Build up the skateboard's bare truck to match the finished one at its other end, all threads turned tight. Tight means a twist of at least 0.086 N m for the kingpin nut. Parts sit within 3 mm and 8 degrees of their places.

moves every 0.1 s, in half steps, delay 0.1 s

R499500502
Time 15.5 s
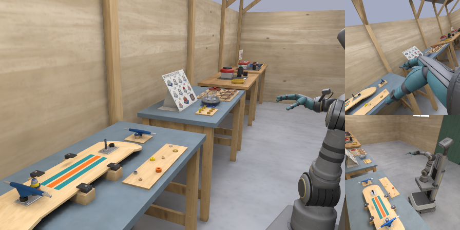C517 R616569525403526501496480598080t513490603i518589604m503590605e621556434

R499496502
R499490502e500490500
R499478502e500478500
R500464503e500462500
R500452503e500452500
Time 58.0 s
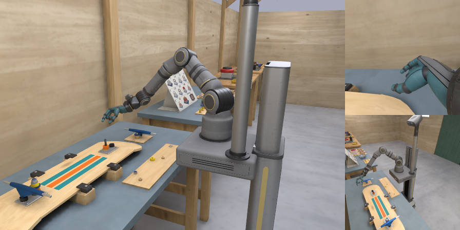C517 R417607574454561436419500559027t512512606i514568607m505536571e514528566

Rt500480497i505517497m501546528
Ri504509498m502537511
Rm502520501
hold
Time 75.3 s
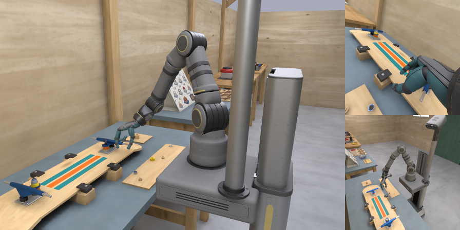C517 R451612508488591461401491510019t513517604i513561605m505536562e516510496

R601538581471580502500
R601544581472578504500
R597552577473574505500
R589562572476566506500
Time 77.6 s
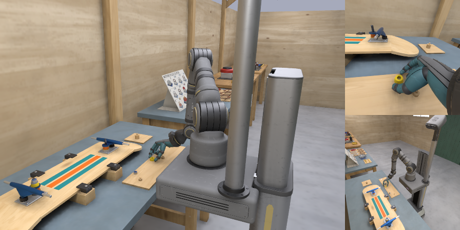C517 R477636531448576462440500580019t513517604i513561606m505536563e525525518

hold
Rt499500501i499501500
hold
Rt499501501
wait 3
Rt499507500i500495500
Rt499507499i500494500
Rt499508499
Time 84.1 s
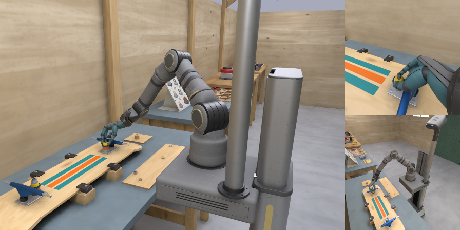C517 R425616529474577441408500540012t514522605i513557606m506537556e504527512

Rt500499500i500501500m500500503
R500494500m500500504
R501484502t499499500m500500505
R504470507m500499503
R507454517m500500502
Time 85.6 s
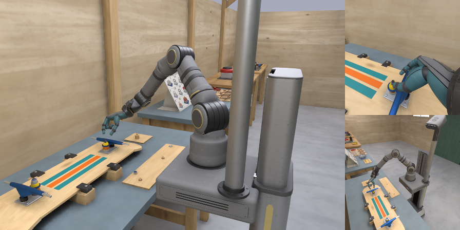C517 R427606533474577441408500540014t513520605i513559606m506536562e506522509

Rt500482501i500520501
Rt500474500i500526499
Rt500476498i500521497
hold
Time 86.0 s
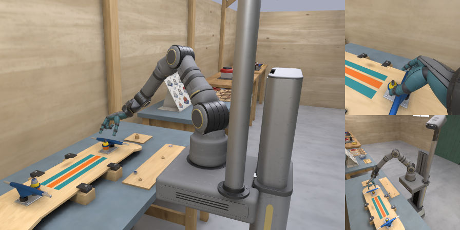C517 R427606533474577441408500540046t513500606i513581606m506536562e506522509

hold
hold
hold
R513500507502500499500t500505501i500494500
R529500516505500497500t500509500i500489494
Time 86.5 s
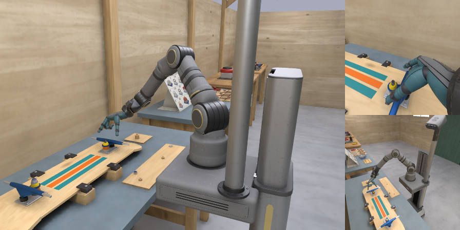C517 R427606533474577441408500540059t512490603i513587605m506536562e506522509

R561500533511500494500t500512495i500488492
R588500548514500492500t500513489i500489487
R612502559519500492500t500511487i500490491
R624502564520500491500t501510491i501490495
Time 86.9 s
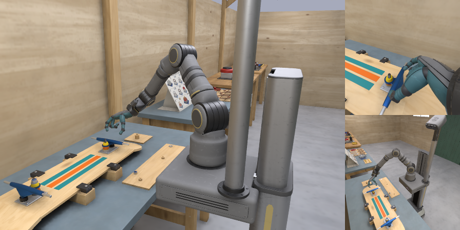C517 R435607537476580445408500540038t513503600i513572597m506536562e509520508

R628510567522500490500t501510495i501491498
R628518567522500490500t501509498
R627528565521500488500t500501499
R627534565521500488500t500501499i501496499m500500498
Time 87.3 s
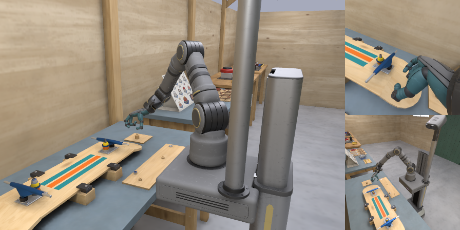C517 R455608548480587455408500540021t514515591i514561591m506536562e515518508

R626540563521498488500t500501500i500500501m500500501
R624546564522498490500i500501500
R618554561520498491500t500501500i499500500m500500501
R609564557519500492500t500501500i500501500
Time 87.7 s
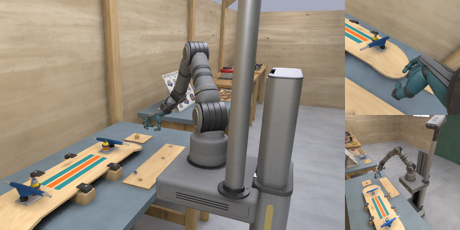C517 R476614559485593466408500540018t514517591i514560592m506536562e521519511

R593578549514500492500t500501500
R578584542511502494500
R557576528507500496500
R537560518505500497500
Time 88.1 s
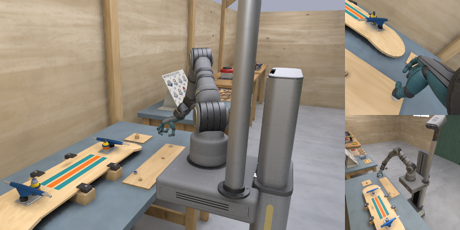C517 R492626568489596474408500540018t514518591i514560592m506536562e526526518

R519536510
hold
hold
hold
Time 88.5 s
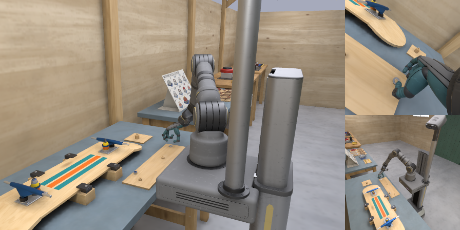C517 R497634570490597476408500540017t514518591i514560592m506536562e528531522

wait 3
R498510496
R497522495
R496532493
R498532496
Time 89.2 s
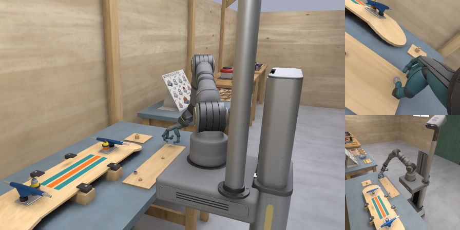C517 R497635570490597476408500540017t514518591i514560592m506536562e528531523

R499522498
hold
hold
hold
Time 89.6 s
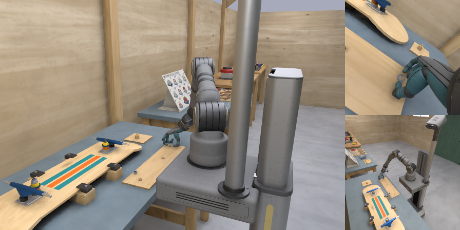C517 R497639570490597476408500540017t514518590i514560591m506536562e529534524

hold
Rt500505500i500495500
hold
Ri500495500
Ri501495500
Ri501495500
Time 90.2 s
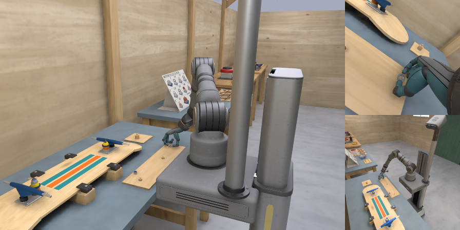C517 R497639570490597476408500540011t514522590i514556591m506536562e529534524

Rt501502500i501495500
Rt500503500i500495500
Rt500500499i500499499
Rt500503498i500497498m500500498
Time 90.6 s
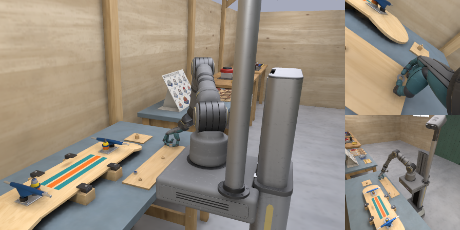C517 R497639570490597476408500540008t514523591i515552592m506536562e529534524

Rm500500497
Rt501504499i501496499
Rm500500497
Ri501495498m500500497
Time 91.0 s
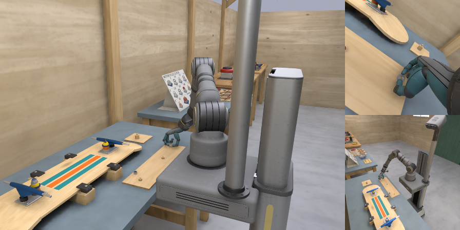C517 R497639570490597476408500540008t514524590i515552592m506536560e529534524

hold
Rm500500497
hold
hold
R499492498
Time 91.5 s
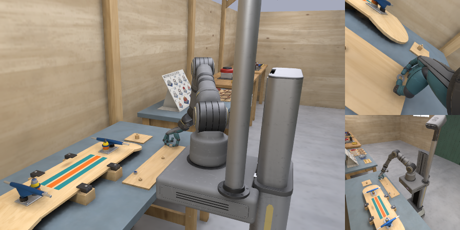C517 R497639570490597476408500540008t515524591i515552592m506537556e529534524

R497478499m500501499
R491450496500498500500
R481424490500496500500t499503498
R458404477500492500500t499502499i500497499m500500501
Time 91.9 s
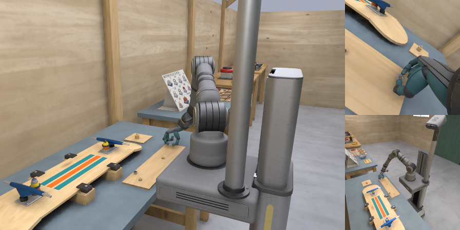C517 R497637569490597476408500540008t515524591i515552592m506537554e528532523

R434400463500488500500
R405416447500486500500m500499502
R388436436500484500500
R376454431500484500500t500502498i501496498m500500501
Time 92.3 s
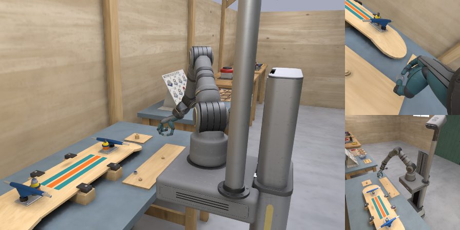C517 R488621565491597476406500535008t514524591i515552592m506537555e525522515

R372464429500484500500t500503498
R371468427498484501500i501495498m500501499
R371470427498484501500t500502499i500496499m500500499
R371472427498482501500i500497499
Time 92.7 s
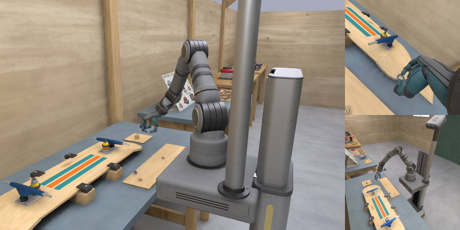C517 R468615553494597475403500526008t514524591i515552592m506537556e518517508

R371474427500482500500m500500501
R370476425500482500500
R371478427501482502500
R378488430501484502500
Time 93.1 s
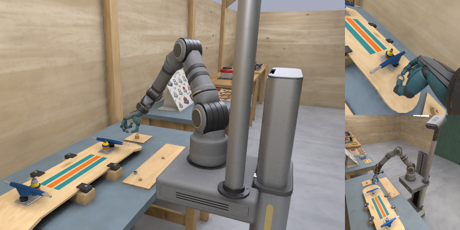C517 R447610541496597474401501516008t514524591i515552592m506537556e511516504

R389500438501486502500
R411512450500490500500
R438518466500492500500
R467514482
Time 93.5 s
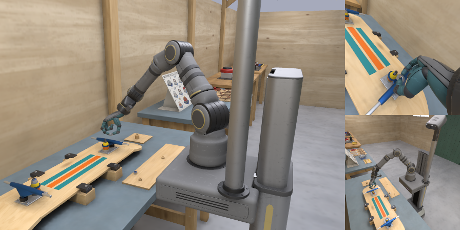C517 R429610531498597474400500508008t514524591i515552592m506537557e503518502

R486508492
hold
hold
hold
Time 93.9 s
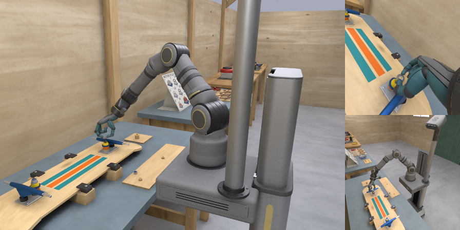C517 R424611528499597474400500506008t514524591i515552592m506537557e501520503

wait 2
R501504502
R501508502
R501514502
R500516500
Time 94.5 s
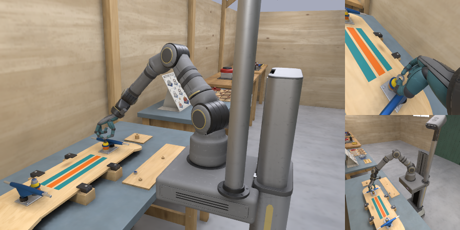C517 R425612528499597474400500506008t514524591i515552592m506537557e501520503

R500518500
R500518500
R500518500
R499516503
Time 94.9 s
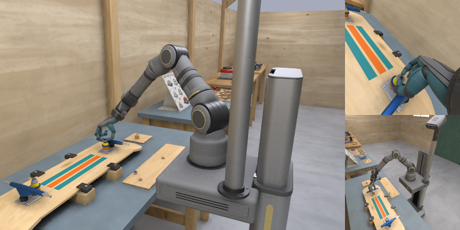C517 R425615528499597474400500506008t514524591i515552592m506537557e500522504

R499512503
R501506502
R500502500
hold
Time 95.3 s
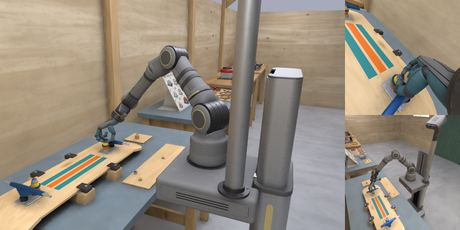C517 R425617528499597474400500506008t514524591i515552592m506537557e500523505

hold
Rt499501499i500498499
Rt500501500i500500501
Rt500499500i500501500
Rt500498500i500502500
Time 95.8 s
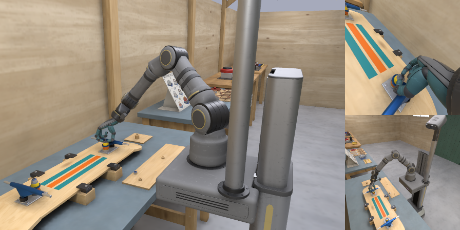C517 R425617528499597474400500506008t514524591i515552592m506537557e500523505

Rt500497500i500503499
Rt500496500i500504500
Rt500498500i499505500m500499503
Rm500499504
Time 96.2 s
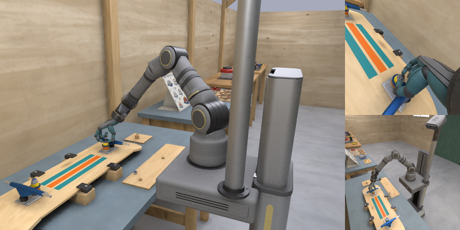C517 R425617528499597474400500506013t514521591i515555592m506537557e500523505

R500494500m500500504
R500486500m500500503
R500472500
R501454502
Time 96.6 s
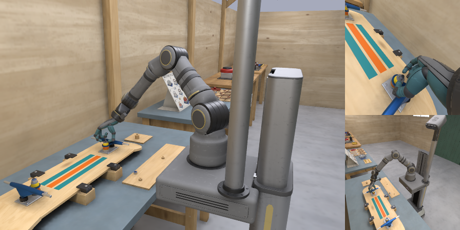C517 R425617528499597474400500506015t514520591i514559592m506537561e500522505

R501448502
R500454500
R500468500
hold
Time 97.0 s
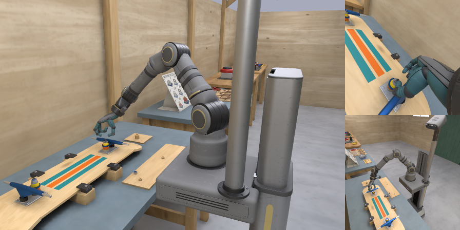C517 R425609528499597474400500506015t514520591i514559592m506536562e501519502

hold
hold
R500498500
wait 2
Rt500499503i499503504
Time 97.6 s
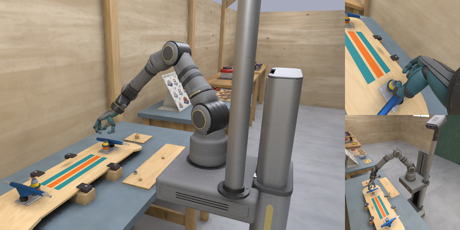C517 R425607528499597474400500506015t514520591i514559592m506536562e502518501

Rt500491510i498512511
Rt501478513i499523512
Rt500474510i500523508
Rt500479503i501518501
Rt498489499
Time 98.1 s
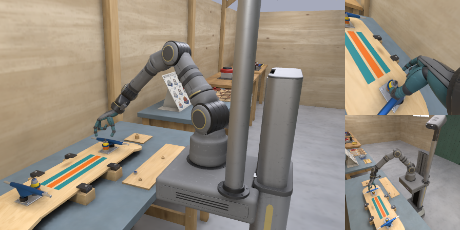C517 R425607528499597474400500506045t515501604i512581605m506536562e502518501

Rt498495498
Rt499498499
Rt500503501i500497501
R508500493502496499500t500509501i500492501
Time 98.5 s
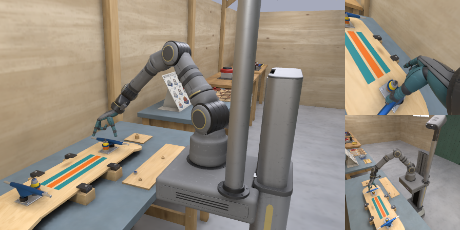C517 R425607528499597474400500506060t513490603i513589604m506536562e502518501

R517500486504488500500t500515501i500488501
R537500468510476501500t500513500i500489500
R558500452513462502500t500510500i500493499
R578508434517452502500t500511500i500493499
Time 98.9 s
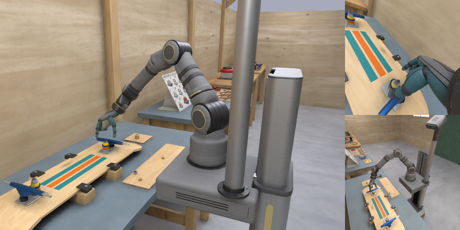C517 R427607526500597476400500501040t513503605i513576606m506536562e503517500

R591518425520444503500t500514500i500489500e537466468
R594536421521442505500t500512500i500488500
R594550421520442507500t500505500
R589564426517446507500t500502499
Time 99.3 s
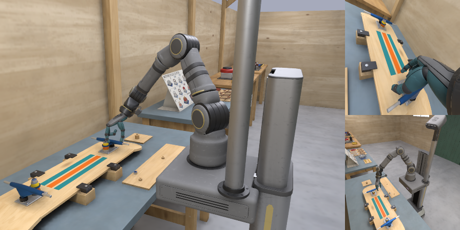C517 R440610516503599488404499473021t513517605i513565606m506536562e509512496

R583572432515452506500t500499500i500498500
R574578439512462505500t500500499i500498500
R563576449509472504500t500506499i500493499m500500499
R548564462t500500501i500499500m500500501
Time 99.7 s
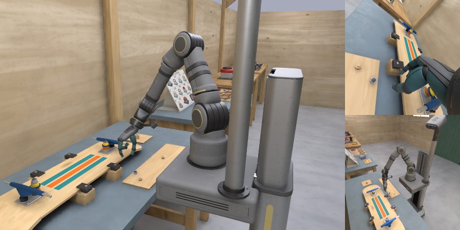C517 R454621504501600497415500447018t513518604i513560605m506536562e512511497

R531546474503490501500t500504500i500495499m499500500
R517526486t500499500i500501500m500500501
hold
R502504499t500499500
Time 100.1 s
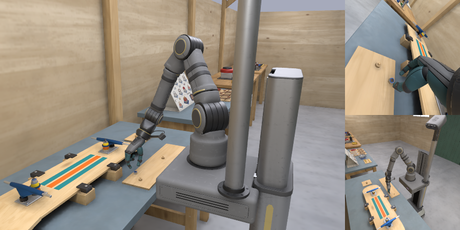C517 R461630499500600500419500441012t513521604i513556605m505536562e513514501

hold
hold
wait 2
R501502502500488500500
R501502502500478500500
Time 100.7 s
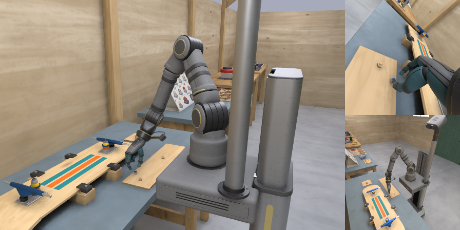C517 R461630499500600500419500441014t513520604i513558605m506536562e512514502

R501504502500464500500
R500504500500456500500
R500506500500452500500
R500506500500450500500
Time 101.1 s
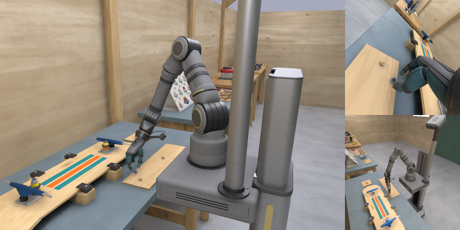C517 R461631499500600500430500429014t513520604i513558605m506536562e510515503

R501506502500450500500
R501506502500450500500
R501508502500450500500
R501510502500452500500
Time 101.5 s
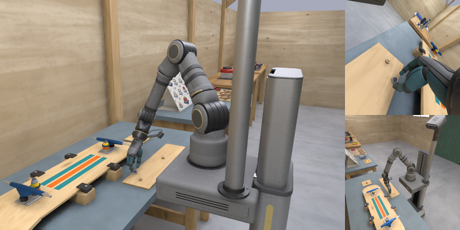C517 R461632499500600500453500412014t513520604i513558605m506536562e506518504

R501518502500460500500
R500524500500472500500
R500522500
hold
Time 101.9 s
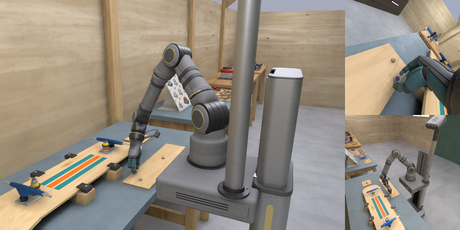C517 R461634499500600500475500403014t513520604i513558605m506536562e502522506

hold
Rt500501500
Rt500505499i500496499m500500499
Rt501509498i501492498m500500497
Rt501511498i501490498
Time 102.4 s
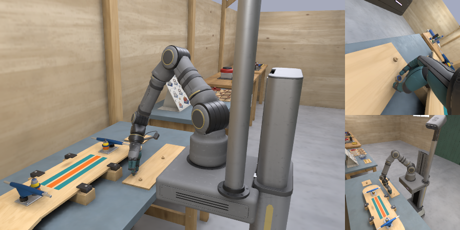C517 R461636499500600500477500403013t513521604i513558605m506536562e502523507

Rm500500497
Rt499493502i499507502m500500502
Rt499491502i499509502m500500502
Rt500499500i500500501
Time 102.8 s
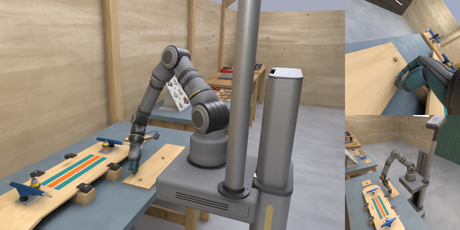C517 R461636499500600500477500403004t514527603i513552604m506536559e501523507

Rt500508498i501492498m500500499
Rt501515496i502486496m500500497
hold
Rm500500497
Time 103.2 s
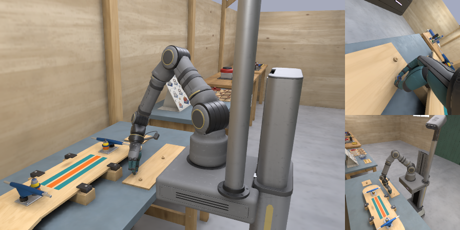C517 R461636499500600500477500403003t513528603i514551604m506536560e502523507

Ri501491497m500500497
Ri501490497
Rm500500497
Rt501510497
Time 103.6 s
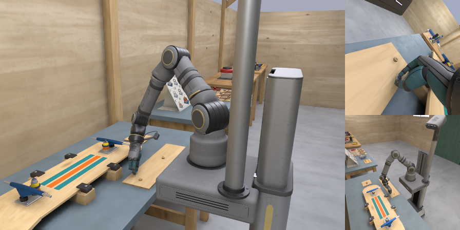C517 R461636499500600500477500403002t513528603i513551604m506536556e502523507

hold
Rm500501498
hold
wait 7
Rt501505499i501495499
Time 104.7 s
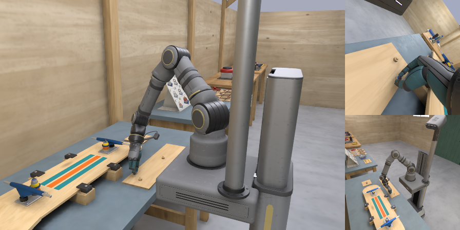C517 R461636499500600500477500403003t513528603i513551604m506537553e502523507

Rt500501500i500499500
Rt500499500i500501500
Rt500499500i500502500
Rt500498500i500503500
Rt500497500i500503500
Ri500503500
